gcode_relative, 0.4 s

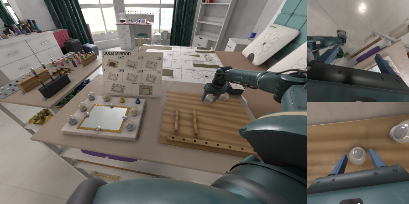R 463 -617 837, 14 -5 -99, -48 -88 -2, 66. L 311 322 1086, 1 0 -100, 100 7 1, 110. Base. Head -26 42. Camera 104 -37 1332, 67 -33 -67, -44 -90 0

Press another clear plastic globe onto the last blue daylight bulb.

T1 G91 G1 X0.0 Y0.0 Z0.0 A0.0 B0.0 C0.0 S33.6
